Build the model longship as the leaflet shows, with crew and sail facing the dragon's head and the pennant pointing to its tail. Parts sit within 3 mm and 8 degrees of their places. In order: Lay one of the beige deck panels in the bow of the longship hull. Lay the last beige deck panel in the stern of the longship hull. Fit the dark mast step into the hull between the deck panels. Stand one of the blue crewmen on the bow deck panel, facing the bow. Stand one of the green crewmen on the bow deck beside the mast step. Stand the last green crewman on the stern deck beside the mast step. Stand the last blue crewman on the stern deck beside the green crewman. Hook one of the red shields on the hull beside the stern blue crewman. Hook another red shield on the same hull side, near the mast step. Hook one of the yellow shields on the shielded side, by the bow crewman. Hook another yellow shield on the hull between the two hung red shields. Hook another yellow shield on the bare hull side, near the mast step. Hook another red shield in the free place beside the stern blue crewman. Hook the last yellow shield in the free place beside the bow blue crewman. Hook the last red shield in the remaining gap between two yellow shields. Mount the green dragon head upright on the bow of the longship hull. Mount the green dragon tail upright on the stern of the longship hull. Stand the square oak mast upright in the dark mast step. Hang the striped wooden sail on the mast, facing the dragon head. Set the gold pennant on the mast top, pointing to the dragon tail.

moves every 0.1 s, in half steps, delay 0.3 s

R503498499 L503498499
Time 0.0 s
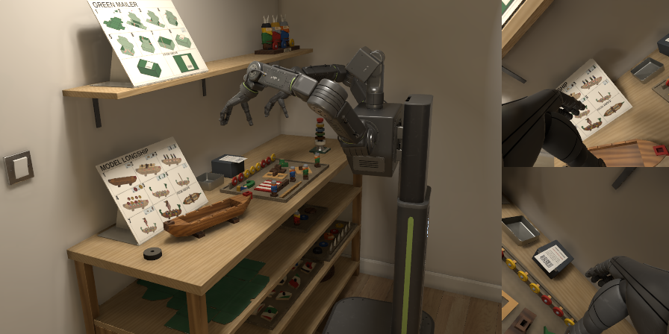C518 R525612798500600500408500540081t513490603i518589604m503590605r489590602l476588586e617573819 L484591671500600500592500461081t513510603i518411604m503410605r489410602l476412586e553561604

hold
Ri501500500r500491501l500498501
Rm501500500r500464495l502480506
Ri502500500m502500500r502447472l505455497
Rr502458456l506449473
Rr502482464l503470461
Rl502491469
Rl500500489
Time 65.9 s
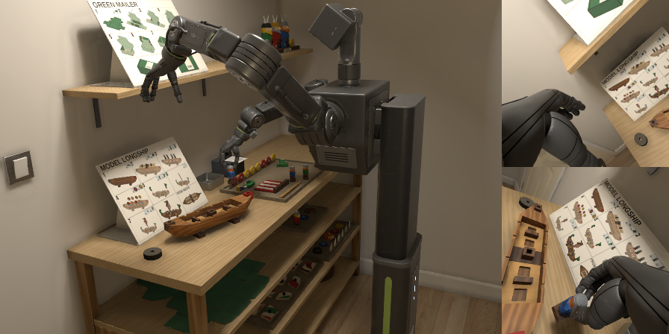C518 R474637680502600500400502503015t513524604i520552606m505552605r491536547l482535543e557578719 L437552584500600500588500452081t513510603i518411604m503410605r489410602l476412586e499523511

R509566487e487534484
R507554497500502500500e493526488
R504532501
hold
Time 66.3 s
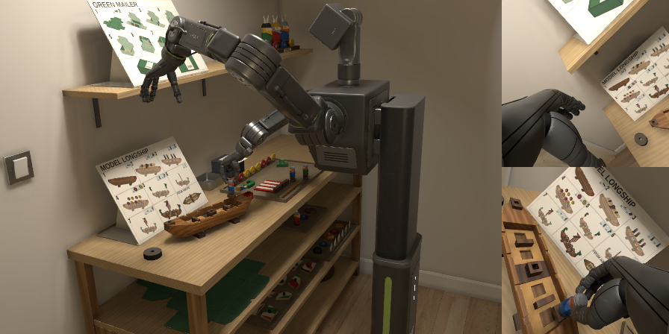C518 R475647668500600500404500529015t513524604i520552606m505552605r491536547l482535543e551587714 L437553583500600500588500452081t513510603i518411604m503410605r489410602l476412586e499523511

hold
hold
hold
hold
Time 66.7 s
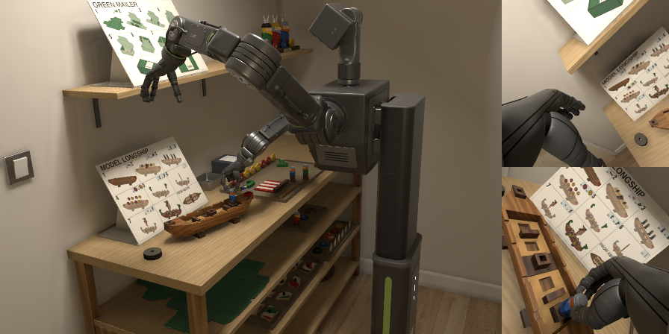C518 R475653668500600500405500530015t513524604i520552606m505552605r491536547l482535543e550589713 L437553584500600500588500452081t513510603i518411604m503410605r489410602l476412586e499523511

hold
R503498502
hold
R503498502
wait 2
R501502496507500500500
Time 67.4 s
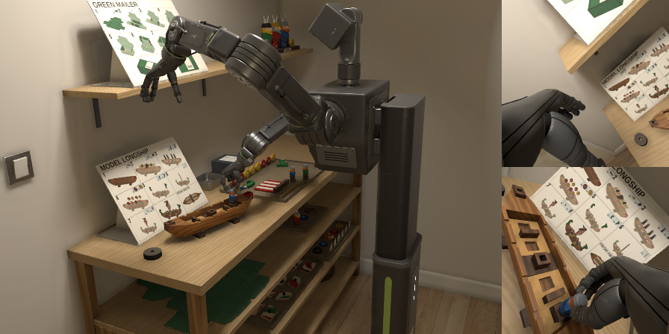C518 R476652668500600500405500530015t513524604i520552606m505552605r491536547l482535543e551589714 L437553584500600500588500452081t513510603i518411604m503410605r489410602l476412586e499523511

R500504490517498500500
R501506484523496498500
R501506484524496500500
R501506488517498500500
R502506494
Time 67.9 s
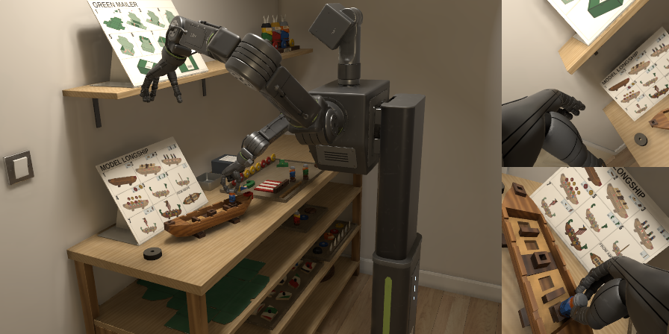C518 R475653667500600505404498529015t513524604i520552606m505552605r491536547l482535543e548590712 L437552584500600500588500452081t513510603i518411604m503410605r489410602l476412586e499523511

hold
hold
R501500498
R502500497
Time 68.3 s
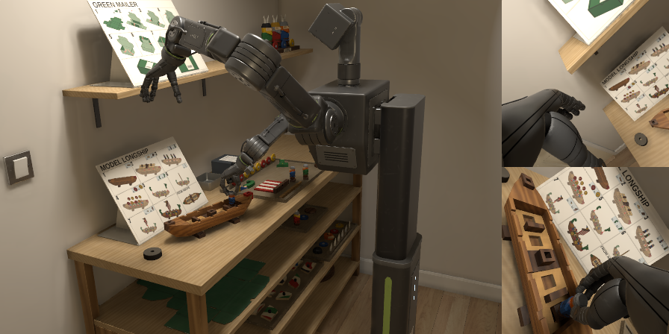C518 R475654666500599515404496528015t513524604i520552606m505552605r491536547l482535543e545590709 L437553583500600500588500452081t513510603i518411604m503410605r489410602l476412586e499523511

R501500498497500501500
R503500502493500500500
R503502507490500500500
R503502509487500501500
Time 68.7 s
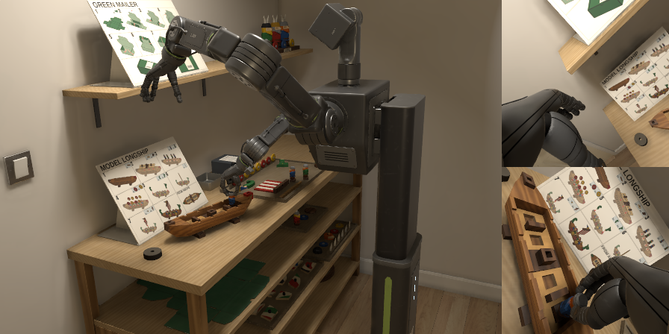C518 R475655665500599515404496528015t513524604i520552606m505552605r491536547l482535543e545591709 L437552584500600500588500452081t513510603i518411604m503410605r489410602l476412586e499523511

R504504512487500501500
R504502512484498502500
R503502514483498500500
R503502514483500500500
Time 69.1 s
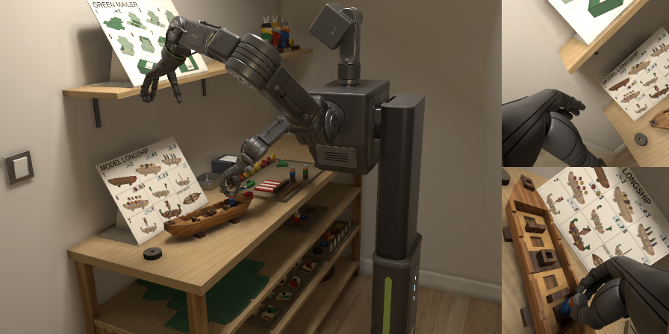C518 R475655666500600509404498528015t513524604i520552606m505552605r491536547l482535543e547591711 L437553584500600500588500452081t513510603i518411604m503410605r489410602l476412586e499523511

R503502509487500501500
hold
hold
hold
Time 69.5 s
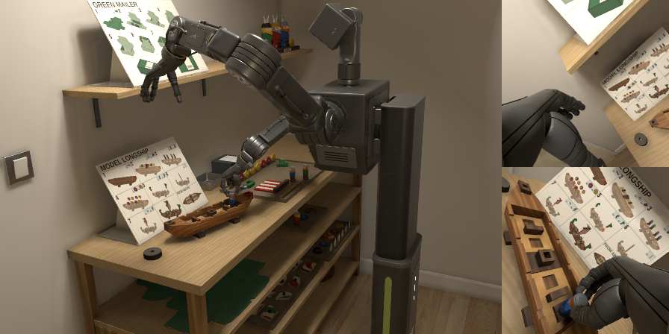C518 R475656668500600499404500527015t513524604i520552606m505552605r491536547l482535543e551591713 L437552584500600500588500452081t513510603i518411604m503410605r489410602l476412586e499523511

R503504499t500507499i499497499m500497499
R503508499t500502500i500499500m500499500
R503508499t500499500i500501500m500501500e494496498
Ri500501500m500501500e494496498
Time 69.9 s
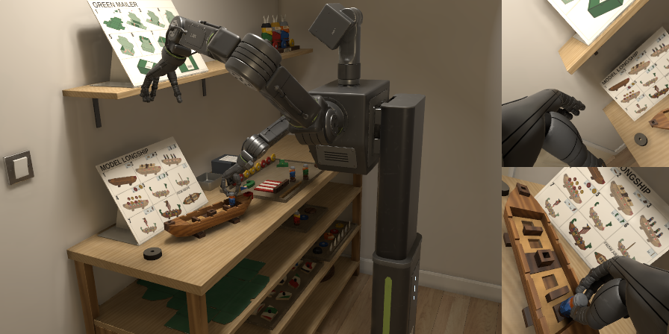C518 R475656668499600497404500527015t513524604i520552606m505552605r491536547l482535543e552591714 L437553584500600500588500452081t513510603i518411604m503410605r489410602l476412586e499523511

Rt500498500i500502500m500502500
R502496501t500498500i500503500m500503500
R502482501t500495500i500507500m500506500r500499501l500500501
R503466507t500494500i500509500m500508500r500500503l500499503
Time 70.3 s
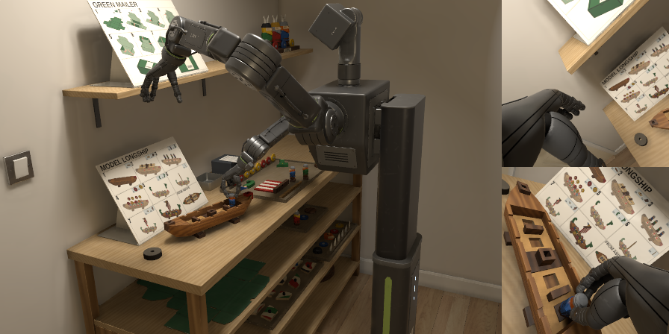C518 R475657668499600497404500527018t513522605i520554606m505554605r491536547l482535543e551591713 L437553584500600500588500452081t513510603i518411604m503410605r489410602l476412586e499523511

R508456532500506500500i500506500r500499505l500499502
R516458566500514500500r500499503l501499504
R530464605500522500500r501498503e562470537
R543472633500530500500r501499503l500500502e577468540
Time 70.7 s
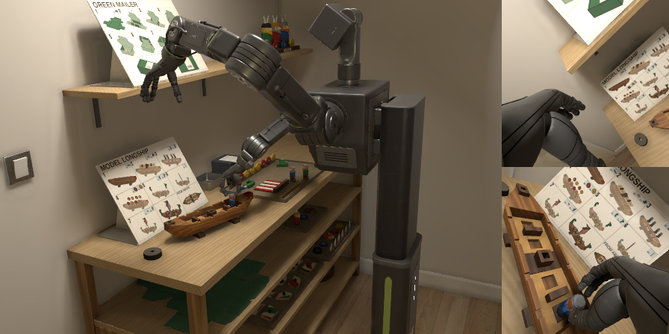C518 R475654669499600497404500527031t513517605i520562606m505561605r491536549l481534545e552589715 L437553584500600500588500452081t513510603i518411604m503410605r489410602l476412586e499523511

R554480648501534498500l500500501
R561486652501536498500r500500502l500500501
R567490651501538498500l501499502
R571492649503540499500e590482520
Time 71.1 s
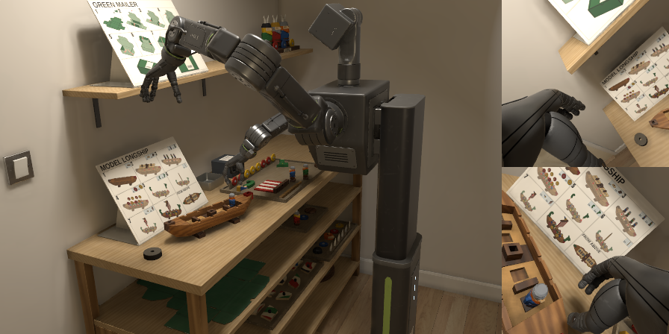C518 R480648687499600497408500540034t513516605i520563606m505563605r492534554l482534548e565584722 L437553584500600500588500452081t513510603i518411604m503410605r489410602l476412586e499523510

R573494649503540499500e586478515
R577496646502540501500
R581498644500540500500
R587498643501540498500
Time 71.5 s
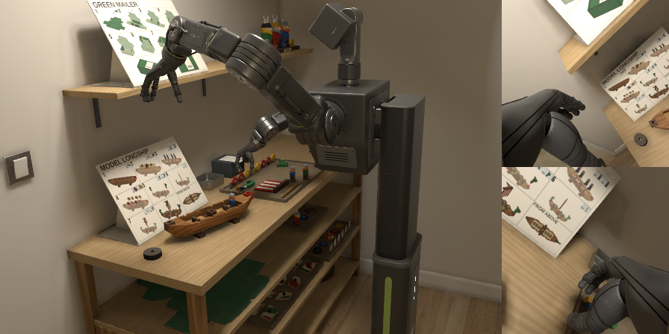C518 R491646713499600498420500560034t513516605i520563606m505563605r492534555l482533550e582580726 L437552584500600500588500452081t513510603i518411604m503410605r489410602l476412586e499523511

R590498638501542498500
R594498636503542499500
R598500634503542499500
R599502632503542499500e545488494
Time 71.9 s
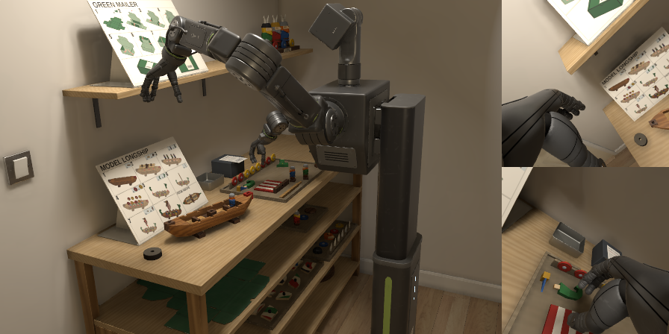C518 R505646739499600498437501577034t513516605i520563606m505563605r492534555l482533550e595578726 L437552584500600500588500452081t513510603i518411604m503410605r489410602l476412586e499523511

R604504628501542498500e535488495
R606506625501544498500
R611506621501544498500
R615508616501544498500
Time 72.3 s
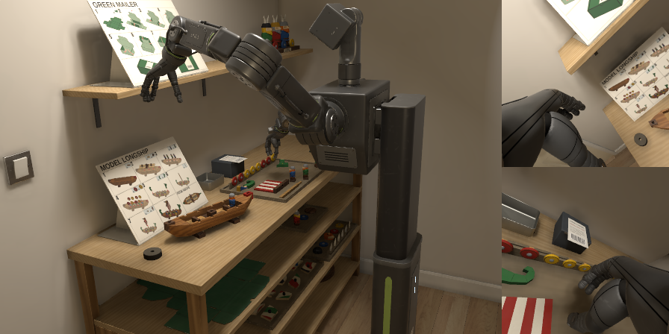C518 R522646762499600499458500591034t513516605i520563606m505563605r492534555l482533550e604577725 L437552584500600500588500452081t513510603i518411604m503410605r489410602l476412586e499523511

R620508612501544498500
R621512606501544498500
R618514597503540499500
R613518583503538499500
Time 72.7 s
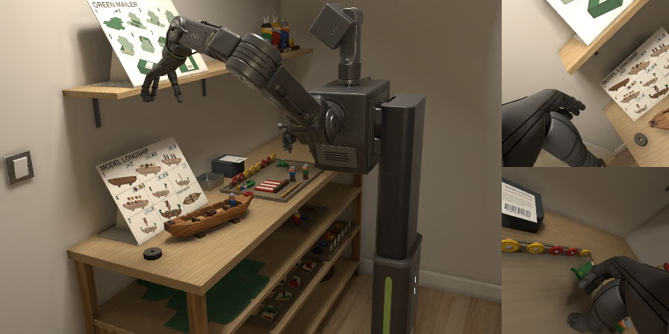C518 R542648784499600499483501599034t513516605i520563606m505563605r492534555l482533550e607576724 L437552584500600500588500452081t513510603i518411604m503410605r489410602l476412586e499523511

R598520566503532499500
R583522549501526498500
R562524530501518498500
R545522516501512498500
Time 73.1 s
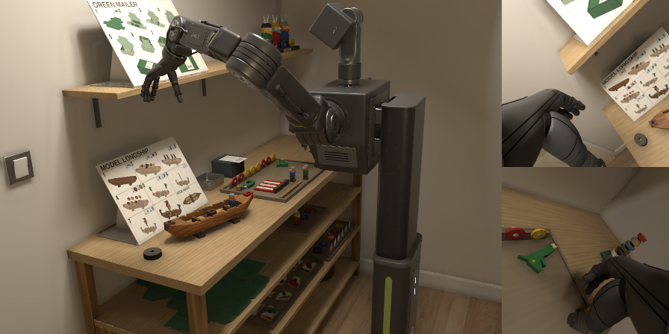C518 R562651801499600499508501600034t513516605i520563606m505563605r492534555l482533550e607578724 L437552584500600500588500452081t513510603i518411604m503410605r489410602l476412586e499523511

R525516505
R510506500501504498500
hold
hold
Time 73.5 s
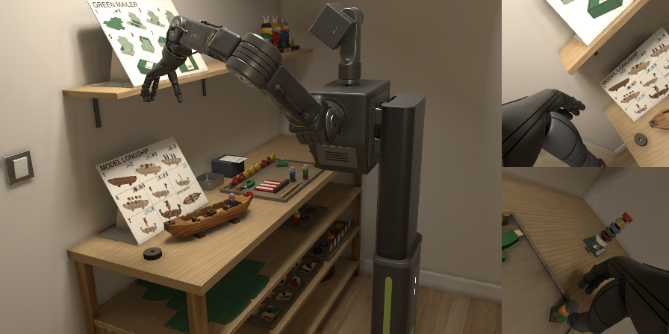C518 R573655806499600499519501598034t513516605i520563606m505563605r492534555l482533550e605580724 L437552584500600500588500452081t513510603i518411604m503410605r489410602l476412586e499523511

hold
hold
hold
R501498496
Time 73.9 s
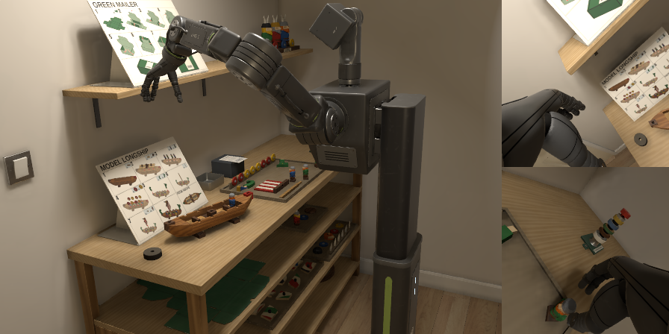C518 R573656806500600500520500598034t513516605i520563606m505563605r492534555l482533550e605580724 L437552584500600500588500452081t513510603i518411604m503410605r489410602l476412586e499523511

R499498494
hold
R501498496
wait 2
R502514497500502500500t500501500i500499500m500499500
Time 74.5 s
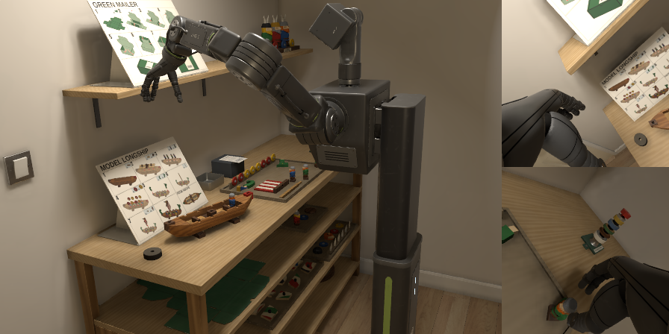C518 R573656806500600500520500598034t513516605i520563606m505563605r492534555l482533550e605580724 L437552584500600500588500452081t513510603i518411604m503410605r489410602l476412586e499523511

R502530497e479508503
R502538497502504501500
R501532498502502501500
R499520497
hold
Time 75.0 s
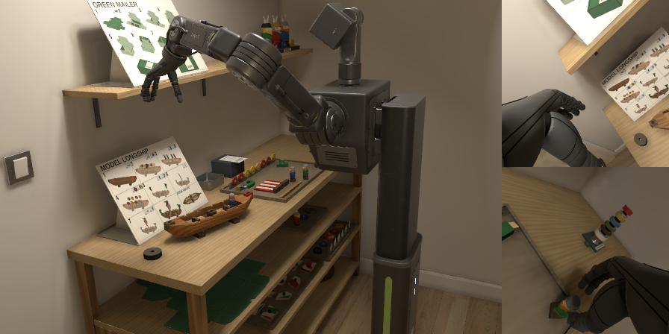C518 R573660806500600500521500598033t513516605i520562606m505562605r492534555l482533550e603581724 L437552584500600500588500452081t513510603i518411604m503410605r489410602l476412586e499523511

hold
hold
R501498498
hold
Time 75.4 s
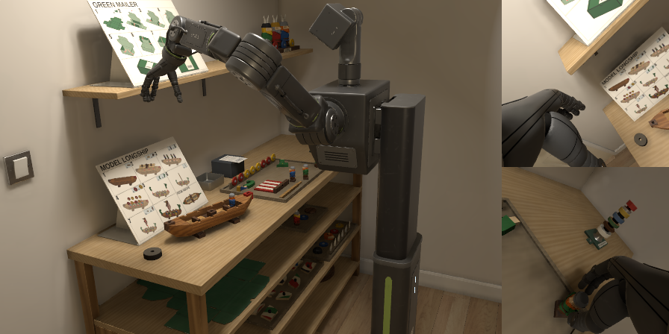C518 R573663806500600500521500598033t513516605i520562606m505562605r492534555l482533550e602583725 L437552584500600500588500452081t513510603i518411604m503410605r489410602l476412586e499523511

hold
Rt500504500i500495500m500497500
Rt500506500i500493500m500495500
Ri500492499m500495500
Rt500506499i500494499m500495500
Rt500505500m500495500
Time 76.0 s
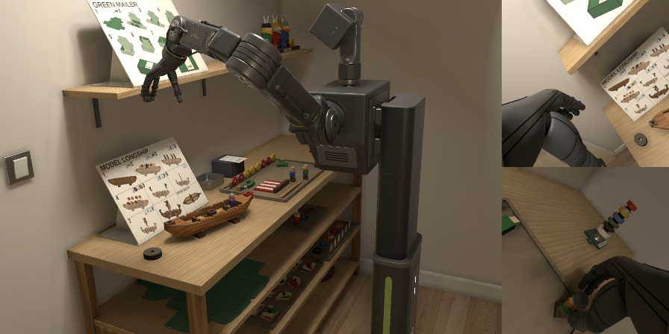C518 R573663806500600500521500598029t513518605i520559606m505560605r492534555l482533550e601583725 L437552584500600500588500452081t513510603i518411604m503410605r489410602l476412586e499523511

Rt500503499m500499499
Rt500505498i499497499m500499499r500500498l500500498
Rt500506498
R501494498t501506499i499495499m500497499r500500497l500500498
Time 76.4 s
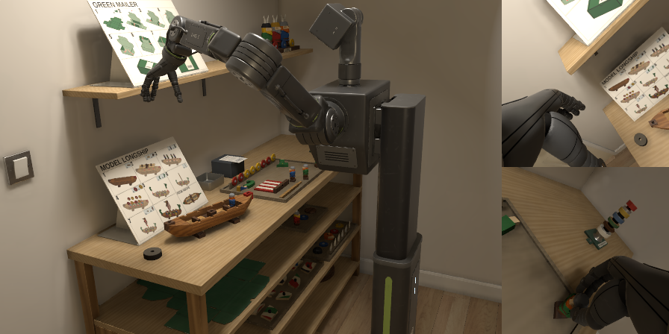C518 R573663806500600500521500598017t513524605i520553605m505555605r492534555l482533550e601583725 L437552584500600500588500452081t513510603i518411604m503410605r489410602l476412586e499523511

R501482498l500500498
R501464498r500500498
R501436496i499496499r500500498l500501498
R501414496
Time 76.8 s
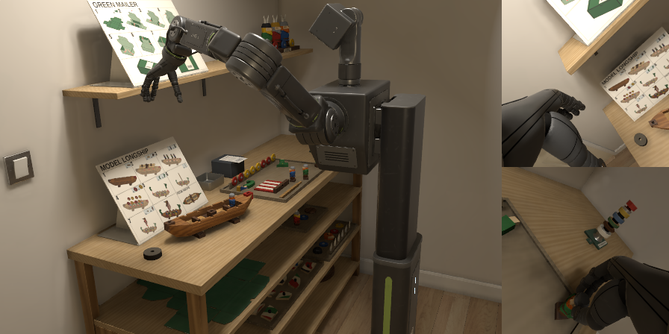C518 R573663806500600500521500598016t512525604i520552605m505555605r492534553l482533548e602582725 L437552584500600500588500452081t513510603i518411604m503410605r489410602l476412586e499523511

R501402496
R501402498t501507498r499501499l500501499
R501414498t501508498
R499432497t501509498i500495499m500497500r500501498l500501498
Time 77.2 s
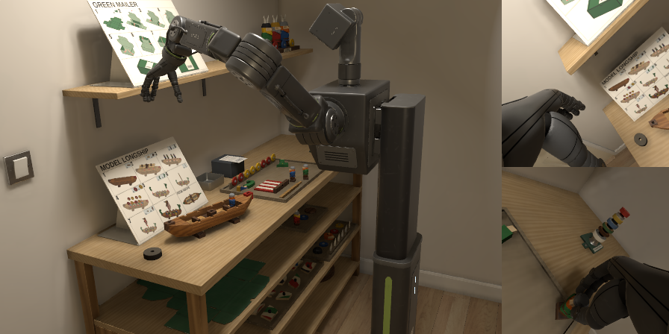C518 R573652806500600500521500598016t513524604i520552605m505554605r492534551l482534546e608577724 L437552584500600500588500452081t513510603i518411604m503410605r489410602l476412586e499523511

R501458498m500497499
Rt501507498
Rr500501499
hold
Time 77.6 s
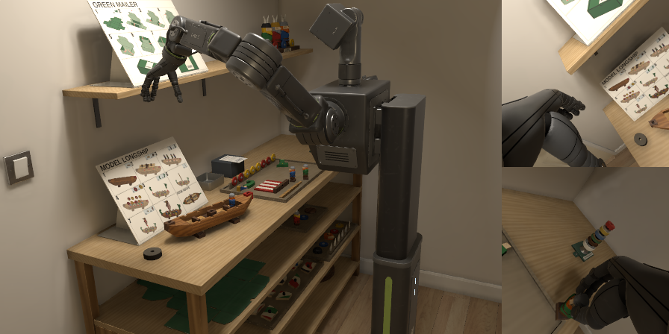C518 R573638806500600500521500598016t513525604i520552606m506555605r492535549l482535544e612574723 L437552584500600500588500452081t513510603i518411604m503410605r489410602l476412586e499523511

hold
B500500503
B501499513
B503498528
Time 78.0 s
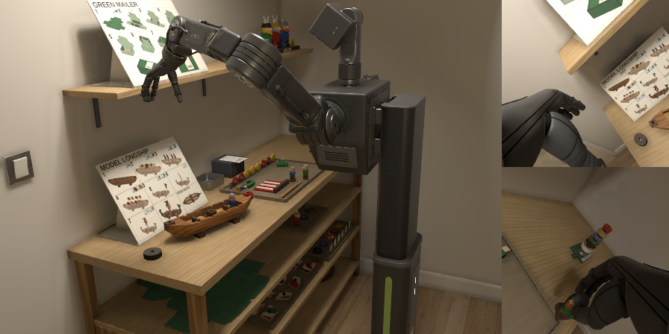C518 R573637806500600500521500598016t513525604i521552606m506554605r492536548l482535543e612574723 L437552584500600500588500452081t513510603i518411604m503410605r489410602l476412586e499523511

B505498543
B506498555
B507497565
B508496572
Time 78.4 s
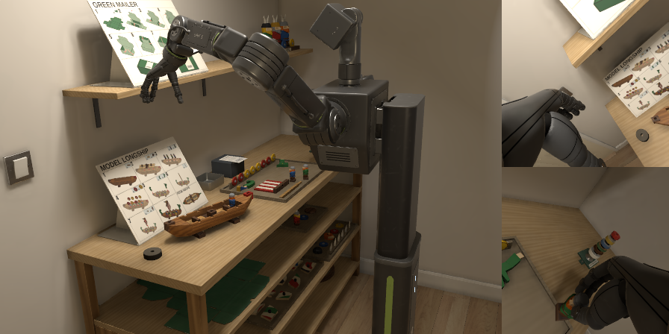C518 R558637806499600500514500599016t513525604i521552606m506554605r492536548l482535543e602574726 L438552575500600500591500458081t513510603i518411604m503410605r489410602l476412586e504523506

B508496575
B508497575
B508497573
B507497567
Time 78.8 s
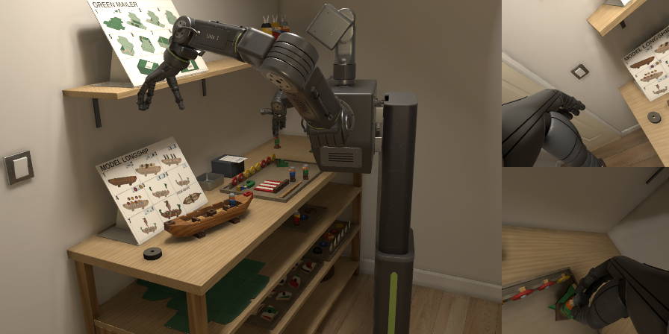C518 R513637800500600500494500600016t513525604i521552606m506554605r492536548l482535543e573574731 L442552549500600500597500478081t513510603i518411604m503410605r489410602l476412586e522523496

B506497557
B505498545
B504498532
B502499517
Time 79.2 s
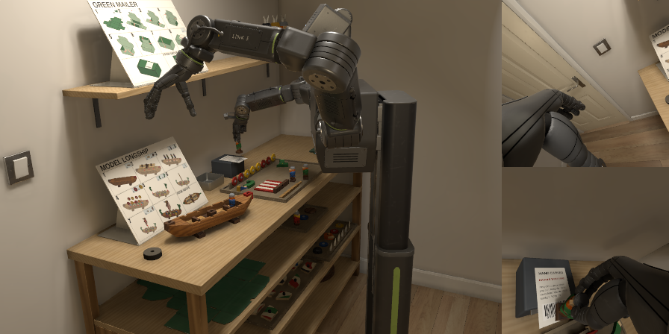C518 R472637786500600500475500597016t513525604i521552606m506554605r492536548l482535543e545574729 L452553526500600500600500497081t513510603i518411604m503410605r489410602l476412586e540523489

hold
hold
Rt502507498i498495498m500498500
hold
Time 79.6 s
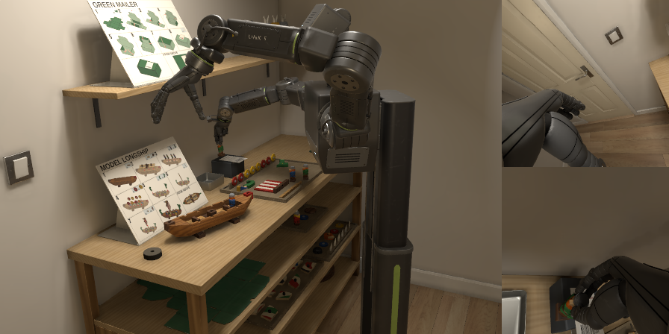C518 R460637780500600500469500595016t513525604i521552606m506554605r492536548l482535543e536574728 L456552519500600500600500503081t513510603i518411604m503410605r489410602l476412586e546523488

hold
R495488482498492496500t501506499i499496499m500499500r500500501l500500501
R490480464494480491500
R480480436491464484500
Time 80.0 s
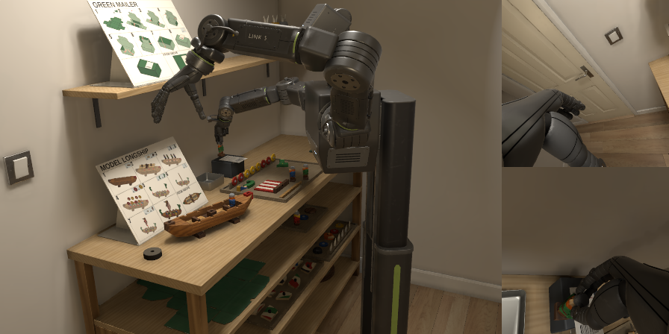C518 R460637780500600500469500595016t513525604i520552605m506554605r492536548l482535543e536574728 L456552519500600500600500503081t513510603i518411604m503410605r489410602l476412586e546523488

R475490413489448478500
R470500388485432473500
R468506372483422472500
R472510363481416470500t501507498i500494498m499497499
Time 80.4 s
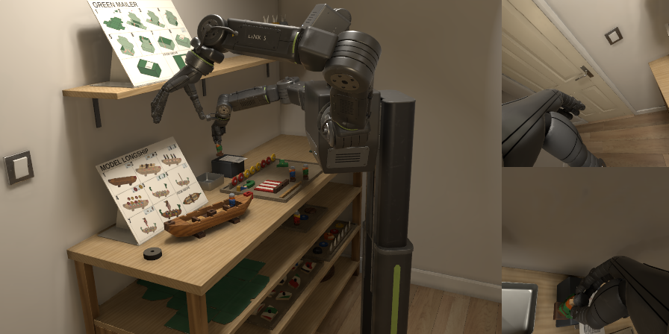C518 R458634771508600496453507588016t513525604i520552606m506555606r492536549l482535544e536573728 L456552520500600500600500503081t513510603i518411604m503410605r489410602l476412586e546523488

R476510361482412473500t501508498r500500499
R484510359482410476500i499494498l500500499
R490510361482410480500
R498510361481410482500r499501499
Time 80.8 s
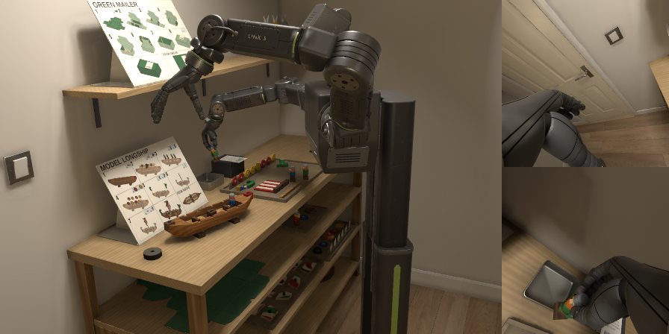C518 R453636748528596496420525555015t513525604i520552605m505554605r492536549l482535544e533573727 L455552519500600500600500503081t513510603i518411604m503410605r489410602l476412586e546523488

R501508363481410485500e471498493
R506508366481408489500e472500491
R509506369478408493500
R515506370476408496500
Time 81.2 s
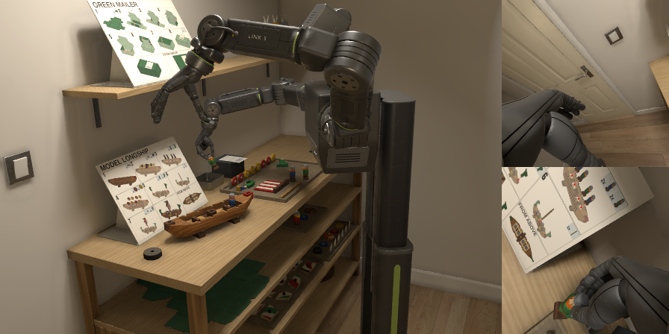C518 R452638725538592504408538504015t513525604i520552605m505554605r491536547l481535543e530574726 L456552519500600500600500503081t513510603i518411604m503410605r489410602l476412586e546523488

R520504371477408499500
R525502374474410502500
R528502376475410505500
R531502379473412508500
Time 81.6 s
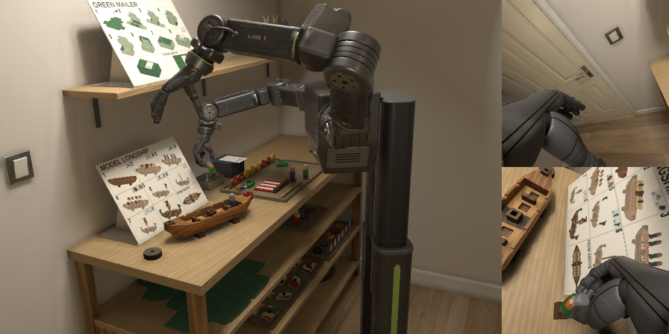C518 R453639703536592514422538450015t513525604i520552605m505554605r491536547l481535543e526575725 L456552519500600500600500503081t513510603i518411604m503410605r489410602l476412586e546523488

R535504381471412511500t500508498m501498499
R538506383467414514500
R542508388466416515500e477516487
R541514397464422517500e476516486
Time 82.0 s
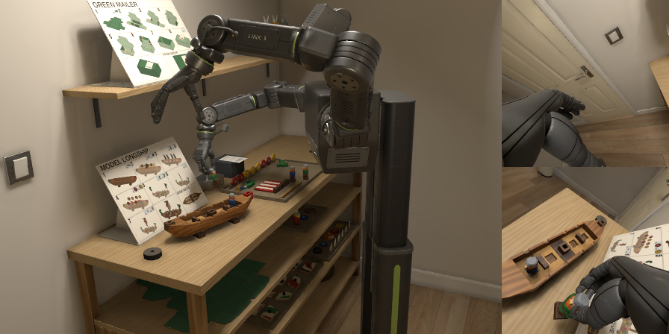C518 R457639682523596517458525413015t513525604i520552605m505554605r491536547l481535543e522577723 L456552519500600500600500503081t513510603i518411604m503410605r489410602l476412586e546523488

R540524409467432516500
R530542434475452512500
R519558462486472507500
R508560484493486503500
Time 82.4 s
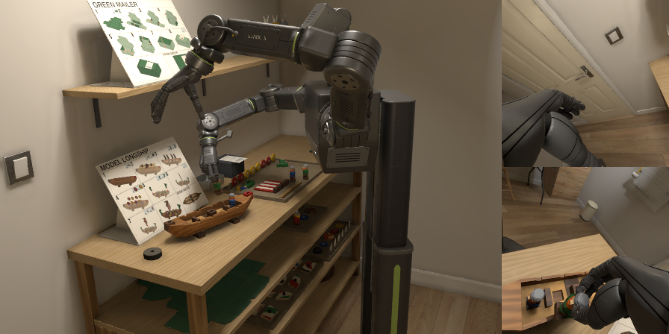C518 R464642664508600505503504400015t512525604i520552605m506554605r491536547l481535543e519580721 L456552519500600500600500503081t513510603i518411604m503410605r489410602l476412586e546523488

R505550496t501505499i499496499m500498500
R504530498r500499501
Rm500498499l501500501
R503502499
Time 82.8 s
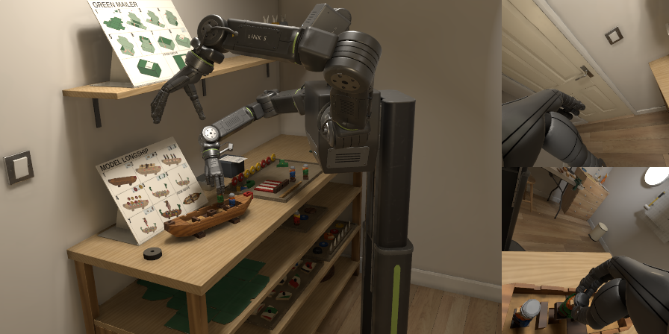C518 R465651659505600499516498401016t512525604i520552605m506554605r491536547l481535543e516585719 L456552519500600500600500503081t513510603i518411604m503410605r489410602l476412586e546523488

hold
hold
hold
hold
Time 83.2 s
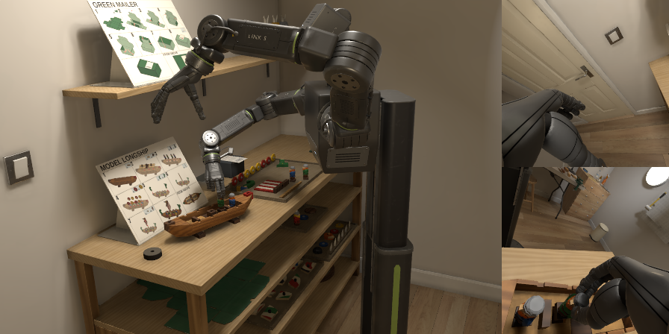C518 R466653658505600499516498401016t512524604i520552605m506554605r491535548l482535544e516586719 L456552519500600500600500503081t513510603i518411604m503410605r489410602l476412586e546523488

hold
R502500501
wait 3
R497500501500502493500
R492502502501504484500
R487502501500504478500
R486504503501502477500
R492504502501502484500
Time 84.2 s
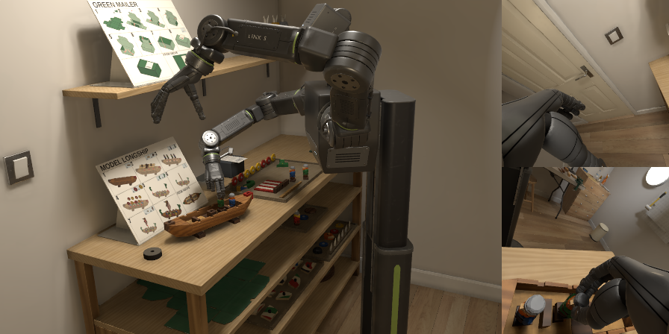C518 R465654659507600499516498401016t512524604i520552605m506554605r491535549l482535544e514586718 L456552519500600500600500503081t513510603i518411604m503410605r489410602l476412586e546523488

hold
R502502501t502506499r500500501
R502500501
R498500499
